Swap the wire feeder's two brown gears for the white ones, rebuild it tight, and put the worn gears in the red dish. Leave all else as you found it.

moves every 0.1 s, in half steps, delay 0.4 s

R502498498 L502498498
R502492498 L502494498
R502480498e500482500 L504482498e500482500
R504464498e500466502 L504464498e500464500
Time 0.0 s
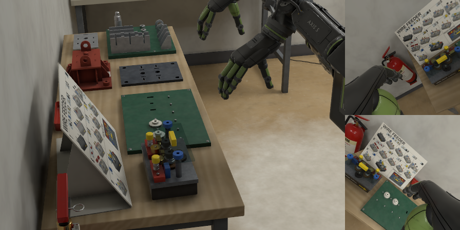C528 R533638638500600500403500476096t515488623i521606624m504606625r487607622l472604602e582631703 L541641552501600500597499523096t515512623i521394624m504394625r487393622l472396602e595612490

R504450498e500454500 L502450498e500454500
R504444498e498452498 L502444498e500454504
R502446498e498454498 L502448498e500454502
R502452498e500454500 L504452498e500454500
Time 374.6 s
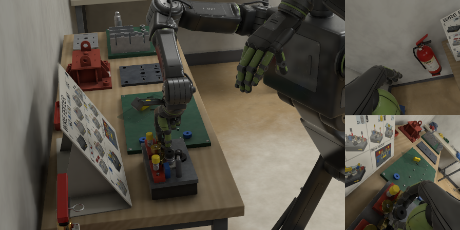C528 R490697587501600499452502587030t515525624i524569625m506570625r490540566l479539559e491616634 L545620520501600501584499554096t515512623i521394624m504394625r487393622l472396602e622605494

R501500503499386502500
R501498503500388500500
R502498505500390500500e495518618
R502498505499392502500
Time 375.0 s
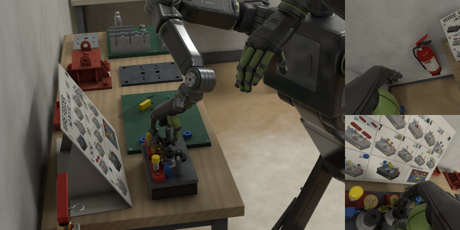C528 R491697587502600500402502521029t515525624i524569625m506567625r490540566l479539559e489612647 L546620520501600501584499554096t515512623i521394624m504394625r487393622l472396602e622605494

R499500506497400501500
R498498504498408499500
R499496502498428499500
R497496501498462499500
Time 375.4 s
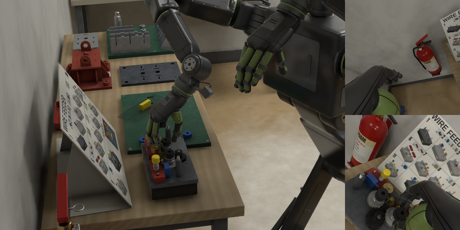C528 R492697588501600501418502442030t515525624i524569625m506569625r490540566l479539559e488614670 L545620520501600501584499554096t515512623i521394624m504394625r487393622l472396602e622605494

hold
R500498500
hold
R501498503500504500500t500505500i500496500m500495500
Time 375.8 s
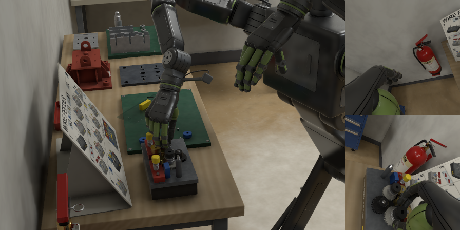C528 R492697588500600500466500406030t515525624i524569625m506569625r490540566l479539559e490612678 L545620520501600501584499554096t515512623i521394624m504394625r487393622l472396602e622605494

R501498503500508500500
R502498501498514499500t500505500m500495500e496520500
R502498501500524500500i500496500m499500500e492530503
R501500503500538500500t501513496i499495499m500494497r500500499e489538500
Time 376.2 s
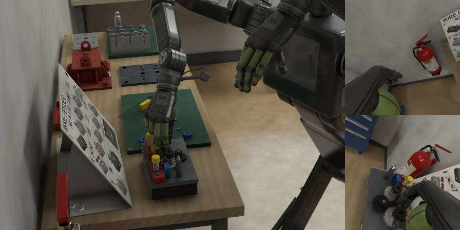C528 R492696588501600500466500406030t515525624i524569625m506569625r490540566l479539559e490612678 L545620520501600501584499554096t515512623i521394624m504394625r487393622l472396602e622605494

R502500501500556500500t503527489i498488496m499486494r500500497l501500498
R500498500500578500500t505533484i498485494m499481491
R499498497500598500500t504529487i498487495m499483493r500500497l501501497
R499498497500612500500t503528488i498487495m500483493r500500497
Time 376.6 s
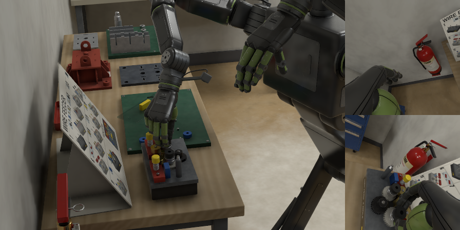C528 R492696588501600500454501411021t515529624i524564625m506566626r490540566l479539559e489618679 L545620520501600501584499554096t515512623i521394624m504394625r487393622l472396602e622605494

R497498497500616500500t503527489i497488496m500485494r500500497l500500498e495500385
R496498498501616498500t503524491i498490497m500487495r500500497l500500498e506494385
R497496501501618498500t503521493i498493498m500489496r500500497l500500498
R497498501503618499500t502518494i499494498m501491496l500501498e512506412
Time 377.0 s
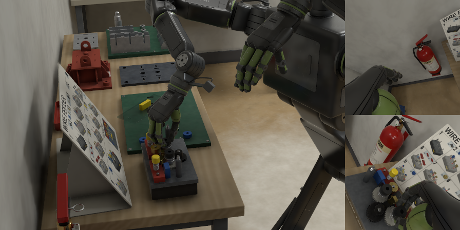C528 R491697588502600500411501455016t515533623i524562624m505564625r490540563l479540557e486621664 L545620520501600501584499554096t515512623i521394624m504394625r487393622l472396602e622605494

R497498501501616498500t502515495i499495499m501492497r500501497l500501498e516506424
R497498503500616500500t501513496i499497499m500493497l500501498
R498498504500618500500t502512496l500501498
R498498504499616497500m500492497r499501499
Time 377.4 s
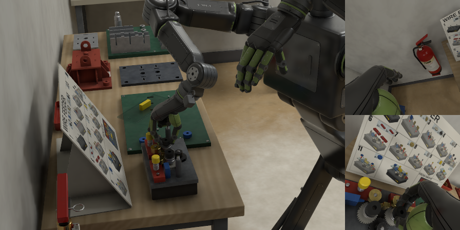C528 R491697587502600499408502538017t515532624i523562624m506564625r490540559l479540554e487621642 L545620520501600501584499554096t515512623i521394624m504394625r487393622l472396602e622605494

R498498506499616497500t502516495i499494498m500490496l500501499
R499498506499616497500t503520493i499492497m500488495r500502499
R499498506498618499500t503523492i499491497m499487495
R499498506498616499500
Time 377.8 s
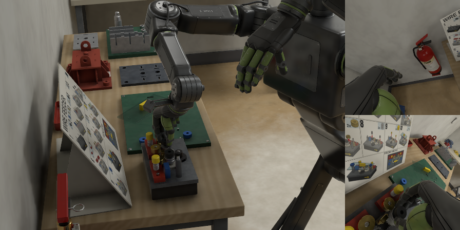C528 R490697587501600499469501595018t514531624i523563625m506565625r490541557l478541551e489626634 L545620519501600501584499554096t515512623i521394624m504394625r487393622l472396602e622605494

R502498505498616499500e486514546
R502498505499616497500
R502498505499616497500t503521492i498492498m500489496
R502498505498616499500e489500591
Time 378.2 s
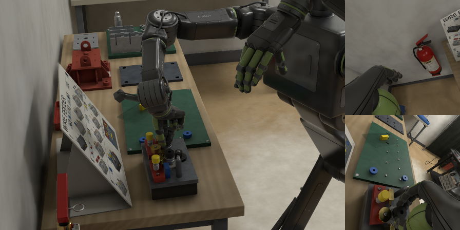C528 R490697588500600498551501586017t515532624i524562624m506565625r490543556l478542551e487632638 L545620520501600501584499554096t515512623i521394624m504394625r487393622l472396602e622605494

R502498505498618499500t502519493i499494498
R503498503498616499500t502518494m500490496
R503498503498616499500t502516495i499494498
R504498502497612501500e515476596
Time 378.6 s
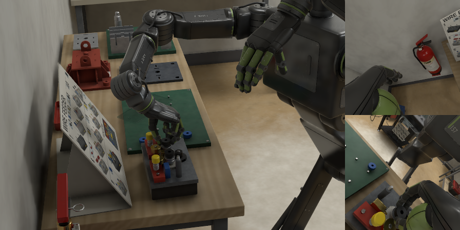C528 R490697588500600499598500518017t515532624i523562624m505564625r490543556l478542551e484633653 L545620520501600501584499554096t515512623i521394624m504394625r487393622l472396602e622605494

R504498502496602500500
R504498502496592500500
R502496501496560498500
R502496501498526499500
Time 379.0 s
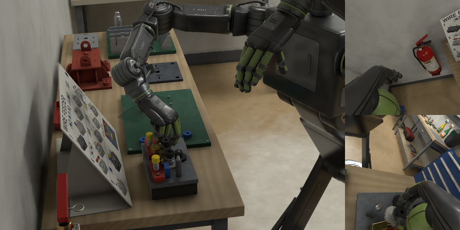C528 R491697588500600500578500438017t514532624i524563624m505565625r490543556l478542551e486630674 L545620520501600501584499554096t515512623i521394624m504394625r487393622l472396602e622605494

hold
R502496501499500502500
Rt502514496i499495499m500491497
R502498501499494502500t501506499i500498500m500496499
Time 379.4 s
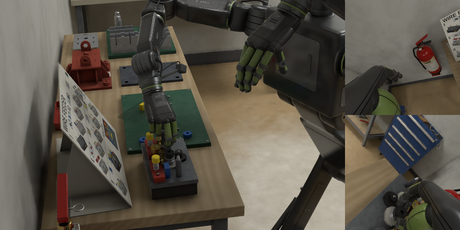C528 R491697588501600499535499406017t514532624i524563624m505565625r490543556l478542551e488625682 L545620520501600501584499554096t515512623i521394624m504394625r487393622l472396602e622605494

R502498501499484502500t500499500i500501500m500501500
R501498503500456500500t500497500i500503500m500503500
R501500503502426501500t499496500i500504500m500504500
R499500502500406500500
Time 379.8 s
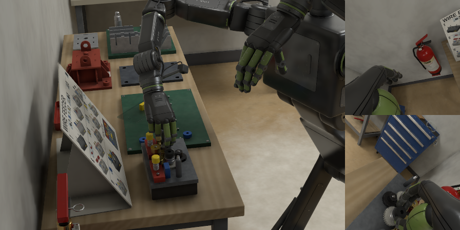C528 R491697588500600499534499406018t514531624i524563625m505565625r490543556l478542551e488625682 L545620520501600501584499554096t515512623i521394624m504394625r487393622l472396602e622605494

R500498500500394500500t500497500r500499501l500499501
R500498500499386502500i500501500r500497503
R502498501499384502500t501498500i500501500m501500500r500498506l501498505
R500498500501384503500i500501500r500499504l500499503e503500392
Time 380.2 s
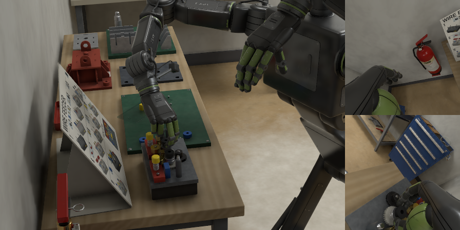C528 R491697588500600499568500426025t514528624i524567625m505568626r490543556l478542551e486631674 L545620520501600501584499554096t515512623i521394624m504394625r487393622l472396602e622605494

R500498500501386503500i500501500r500500503l501499506
R500496500501386503500r500500502
R500498500503384503500l501499504e519480417
R497500501502386505500r500500502l500500502
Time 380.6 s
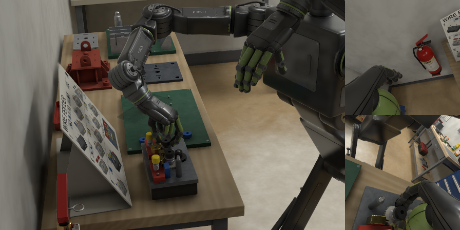C528 R490697588501600497600499501028t515525624i524568625m506569626r490540560l478540554e484634653 L545620520501600501584499554096t515512623i521394624m504394625r487393622l472396602e622605494

R497498501500386504500r500500502l500500501
R499498502501386503500r500500502
R500498500501386503500r500500502e509472484
R502498501499384502500
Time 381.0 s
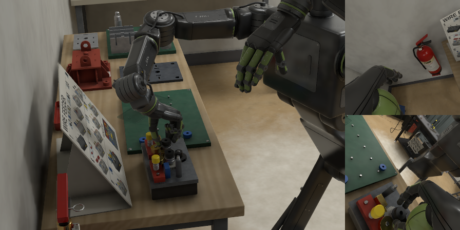C528 R490697588502600498565501576029t515525624i524569625m506569626r490540563l479539559e488630637 L545620520501600501584499554096t515512623i521394624m504394625r487393622l472396602e622605494

R502498501499386502500
R502498501499386502500
R502498501501386503500
R504496502499386502500
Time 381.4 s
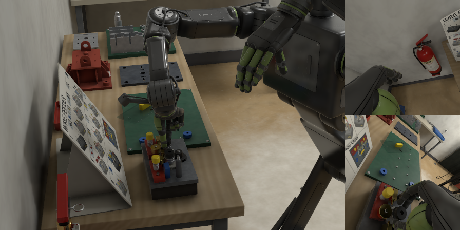C528 R490697588502600499487502599029t515525624i524569625m506569626r491540565l479539559e489625634 L545620520501600501584499554096t515512623i521394624m504394625r487393622l472396602e622605494

R503498503499386502500e493472567
R503498503499386502500
R501500503500386500500m501504500
R501500503500386500500m500502500
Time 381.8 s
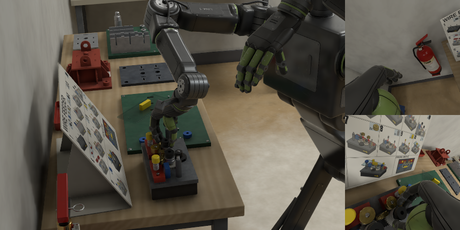C528 R490697587502600500417502555029t515525624i524569625m506569626r491540566l479539559e488620642 L545620520501600501584499554096t515512623i521394624m504394625r487393622l472396602e622605494

R500498504499386502500e505498609
R502496505497390501500
R502496505498402499500m500499500
R500498504498412499500e516484553
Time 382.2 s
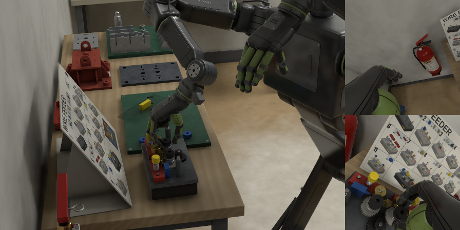C528 R491697587502600501403502474029t515525624i524569625m507569625r491540566l479539559e487617661 L545620520501600501584499554096t515512623i521394624m504394625r487393622l472396602e622605494

R497498501497442501500
hold
hold
hold
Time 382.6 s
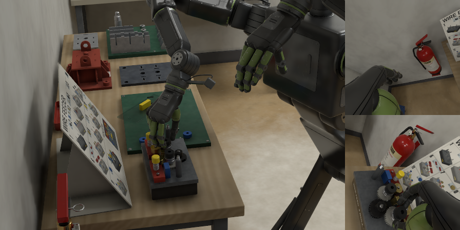C528 R492697588501600501450501414029t515525624i524569625m506570625r491540566l479539559e490615678 L545620520501600501584499554096t515512623i521394624m504394625r487393622l472396602e622605494

hold
R501496503500500500500
Rt500504500i500496500m500495500
R502498501501504498500
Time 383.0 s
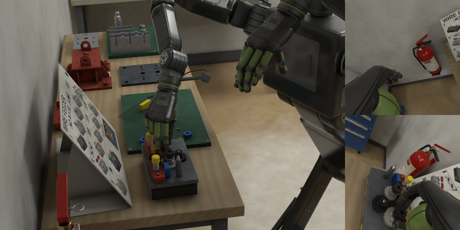C528 R492697588500600500465500406029t515525624i524569625m506569625r491540566l479539559e490614679 L545620520501600501584499554096t515512623i521394624m504394625r487393622l472396602e622605494

R502498501501512498500t500504500m500495500e495518502
R502500501500522500500t500501500i499500500m500498499e491532505
R501500503500536500500t501513497i499495499m500493497r499500499l500500499e489540500
R501500503500554500500t502524491i498489496m499488494r500500497l500500497
R502498501500576500500m499487495l501500497
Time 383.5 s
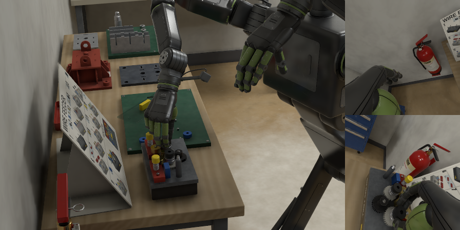C528 R492697588501600500464500407023t515528624i524565625m506566626r491540566l479539559e490615679 L545620520501600501584499554096t515512623i521394624m504394625r487393622l472396602e622605494

R501498498501596498500m499487495r500500497
R499498497501610498500t502522492i499489497m500487495r500500497l501501498
R498498499500616500500t503525490i499488496m500486494l500500498e494502382
R498496499502616501500t503527488i498488496m500486494r500500497l500500498e504492384
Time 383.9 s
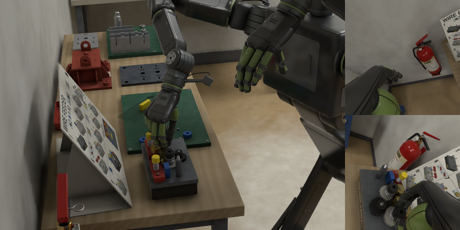C528 R492697588501600500436501423017t515532623i523564625m506565625r490540564l479539558e487621675 L545620520501600501584499554096t515512623i521394624m504394625r487393622l472396602e622605494

R498496499502618501500t503529488i498487496m499484494r500500497l500500498
R497496501501618498500t503527489i498488496m499485494l500501498e516498409
R497496503501616498500t503525491i498489497m500486495r500501498l500501498e520482424
R497496503501616498500t503522492i498491497m501488495l500501498e524476430
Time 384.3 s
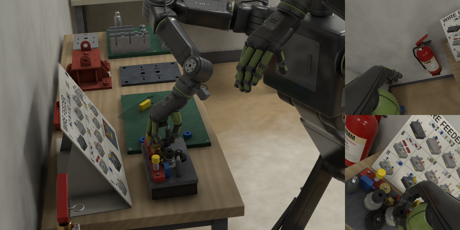C528 R491697588502600499400502493017t515531623i524563624m506564625r490540561l479540555e486621653 L545620520501600501584499554096t515512623i521394624m504394625r487393622l472396602e622605494

R497496503501616498500t502518494i499493498m500490496r499501499e518492449
R498498504498618499500t502515496i499495499m500492497r499501499l500501499
R498498504498618499500t502512497i499496499m500493498e495538491
R498498504499616497500t502511497i499496499m500494498r500501499
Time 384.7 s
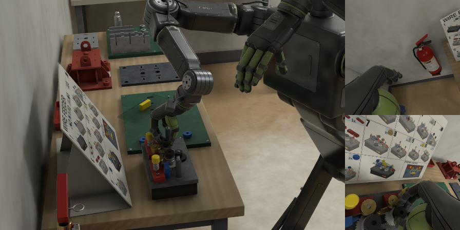C528 R490697588502600499430502571017t515531624i523562625m506563625r491540558l479541552e490619636 L545620520501600501584499554096t515512623i521394624m504394625r487393622l472396602e622605494

R498498504499616497500t502509498i499496499m500494498r500502499
R500498504498616499500t502508498i499497499
R500498504498616499500
R500498504498616499500
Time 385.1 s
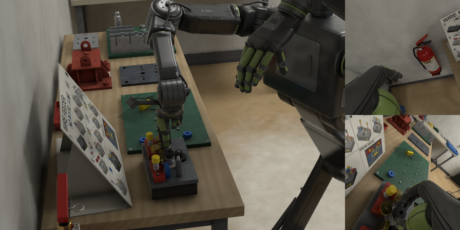C528 R490697588501600498508502600018t514531624i523563625m506564626r490541557l478542551e489625633 L545620520501600501584499554096t515512623i521394624m504394625r487393622l472396602e622605494

R500498504498616499500t501510497e484504576
R500498504498618499500t501511497i500496499m500493497
R500498504498618499500t502512497i500495499
R501498503498618499500t502513496m499492497e500486605
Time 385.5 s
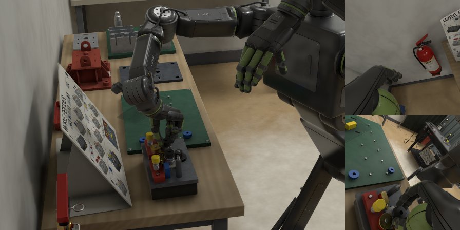C528 R490697588500600498581501559019t515530624i523563625m506564626r490543556l478542551e486629642 L545620520501600501584499554096t515512623i521394624m504394625r487393622l472396602e622605494

R503498503498616499500
R503498503496614498500
R502498501496606500500t503511497m500492497
R502498501497596501500e521446548
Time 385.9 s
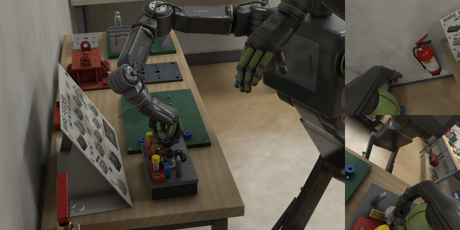C528 R490697588500600499597500477018t514531624i524563625m507564625r490543556l478542551e485628662 L545620520501600501584499554096t515512623i521394624m504394625r487393622l472396602e622605494

R504496502498562499500
hold
R502498501497504501500
hold
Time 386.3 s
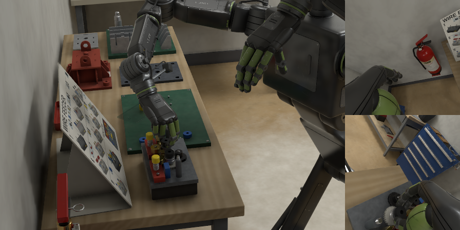C528 R491697588500600500551499414018t515531624i524563625m506564625r490543556l478542551e488620677 L545620520501600501584499554096t515512623i521394624m504394625r487393622l472396602e622605494

Rt501510497m500493497
Rt501507498i499497499m500495498
R501498503500492500500t500503499i500499499m500498499
R501498503500482500500t500499500i500501500m500501500
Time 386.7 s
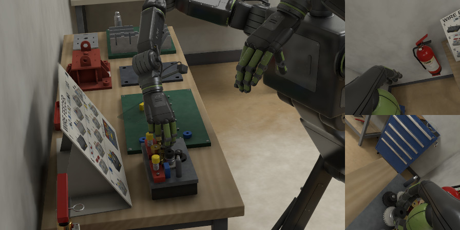C528 R491697588501600499534499406018t516531624i524563625m506564625r490543556l478542551e489618679 L545620520501600501584499554096t515512623i521394624m504394625r487393622l472396602e622605494

R500498504502450501500t500497500i500503500m500503500
R500500504501414503500t500495500i500504500m500504500
R501500503499394502500t500496500
R500498500500386500500m500502500
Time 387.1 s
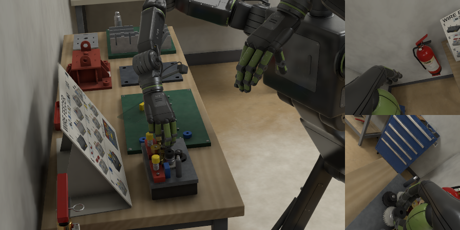C528 R491697588501600499538498407019t516530624i524564625m506565626r490543556l478542551e488620679 L545620520501600501584499554096t515512623i521394624m504394625r487393622l472396602e622605494

R500498500500384500500i500502500r500498503l501498502
R501498498501386503500r500497503l501498503
R500498500501386503500t500499500r500498506l500498505
R500498500501384503500l500499504e513498403
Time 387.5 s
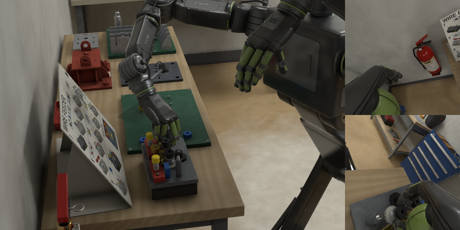C528 R490697589500600498585499448028t516526624i524568625m506569626r490543556l478542551e485628666 L545620520501600501584499554096t515512623i521394624m504394625r487393622l472396602e622605494

R499498502501384503500r500500503
R500498500500384504500r500500502l500500502
R500498500500386504500r500500502e520472439
R500498500500384504500r500500502l500500502e521456450
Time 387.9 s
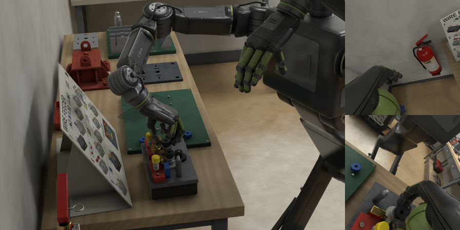C528 R490697588501600497596500529030t516525624i524569625m506570626r490540561l478539555e486630645 L545620520501600501584499554096t515512623i521394624m504394625r487393622l472396602e622605494

R498496499500384504500r500500502
R500498500501384503500r500500502
R501498503501386503500l501500501
R501498503499386502500e502468516
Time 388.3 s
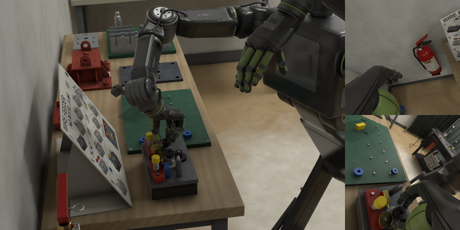C528 R490697588502600498541501591030t515525624i524569625m506570626r490540564l478539558e490624633 L545620520501600501584499554096t515512623i521394624m504394625r487393622l472396602e622605494

R502498501499386502500
R504498502500386500500
R503498503500386500500e488486562
R503498503499386502500
